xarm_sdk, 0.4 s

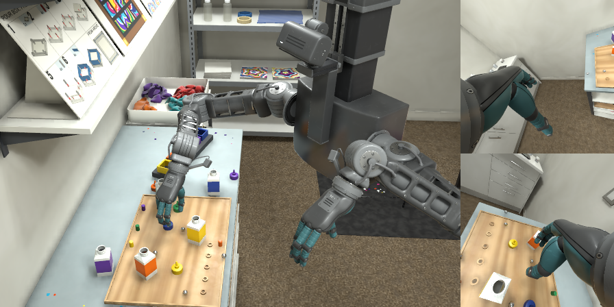R 541 -163 160, 1 0 -100, 91 42 1, 60, tips 15 9 124, 24 84 125, 7 84 125, -9 40 66. L 451 339 378, 1 0 -100, -100 0 -1, 96, tips 15 12 123, 21 -106 124, 4 -106 125, -13 -107 122. Base. Camera 1042 849 1103, -49 -69 -54, -81 58 0
right.set_servo_cartesian([541.2, -162.6, 159.8, 179.7, 0.3, 115.0])
right.set_gripper_position(530)
right.move_thumb(15.0, 9.2, 124.4)
right.move_index(23.6, 84.0, 125.3)
right.move_middle(6.7, 84.1, 125.3)
right.move_ring(-9.5, 40.4, 65.6)
left.set_servo_cartesian([451.4, 339.2, 378.1, -179.6, 0.0, -89.9])
left.set_gripper_position(850)
left.move_thumb(15.0, 12.0, 123.1)
left.move_index(21.1, -105.7, 124.2)
left.move_middle(4.0, -106.2, 125.3)
left.move_ring(-12.6, -106.9, 121.5)
base.move(0.0, 0.0, 0.0)

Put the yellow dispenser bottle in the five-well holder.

right.set_servo_cartesian([485.0, -163.9, 153.5, 180.0, 0.1, 118.4])
right.set_gripper_position(532)
right.move_thumb(15.0, 8.9, 124.4)
right.move_index(23.8, 83.8, 125.3)
right.move_middle(6.8, 84.2, 125.4)
right.move_ring(-9.5, 40.4, 65.7)
left.set_servo_cartesian([451.5, 339.1, 378.0, -179.6, 0.0, -89.9])
base.move(0.0, 0.1, 0.0)
